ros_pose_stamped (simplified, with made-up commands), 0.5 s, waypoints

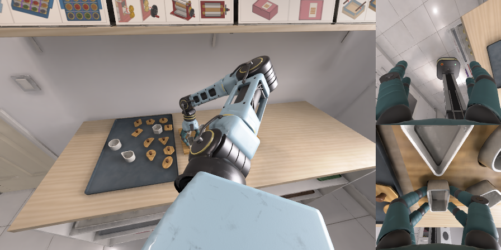R 218 -517 44, -16 23 -96, -84 -54 1, 32, tips 18 -24 130, 19 24 131, -19 24 131, -19 -24 131. L 545 190 312, 0 0 -100, 0 -100 0, 112, tips 19 66 131, 19 -66 131, -19 -66 131, -19 66 131. Base. Head -70 42. Camera 81 -80 578, 25 -70 -67, -94 -34 0
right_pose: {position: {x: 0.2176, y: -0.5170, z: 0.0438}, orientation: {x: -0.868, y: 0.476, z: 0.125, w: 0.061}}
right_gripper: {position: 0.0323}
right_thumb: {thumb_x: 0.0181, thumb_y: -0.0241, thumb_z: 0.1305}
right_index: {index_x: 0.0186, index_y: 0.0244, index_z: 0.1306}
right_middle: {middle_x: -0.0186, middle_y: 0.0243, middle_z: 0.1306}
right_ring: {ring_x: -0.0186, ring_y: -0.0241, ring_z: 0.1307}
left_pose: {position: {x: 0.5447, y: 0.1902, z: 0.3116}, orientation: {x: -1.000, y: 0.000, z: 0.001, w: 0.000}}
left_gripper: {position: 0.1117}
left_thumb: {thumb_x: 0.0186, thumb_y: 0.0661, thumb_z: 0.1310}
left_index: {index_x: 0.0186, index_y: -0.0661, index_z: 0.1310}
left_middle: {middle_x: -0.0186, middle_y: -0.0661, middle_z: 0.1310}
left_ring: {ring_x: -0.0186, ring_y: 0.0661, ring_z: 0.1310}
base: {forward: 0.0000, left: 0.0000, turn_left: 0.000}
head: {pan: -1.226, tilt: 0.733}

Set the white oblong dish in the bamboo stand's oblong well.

right_pose: {position: {x: 0.2176, y: -0.5173, z: 0.0435}, orientation: {x: -0.868, y: 0.477, z: 0.125, w: 0.061}}
right_gripper: {position: 0.0477}
right_thumb: {thumb_x: 0.0181, thumb_y: -0.0321, thumb_z: 0.1308}
right_index: {index_x: 0.0186, index_y: 0.0322, index_z: 0.1308}
right_middle: {middle_x: -0.0186, middle_y: 0.0322, middle_z: 0.1308}
right_ring: {ring_x: -0.0186, ring_y: -0.0327, ring_z: 0.1310}
left_pose: {position: {x: 0.5447, y: 0.1899, z: 0.3118}, orientation: {x: -1.000, y: 0.000, z: 0.001, w: 0.001}}
base: {forward: 0.0001, left: 0.0001, turn_left: 0.000}
head: {pan: -1.225, tilt: 0.733}
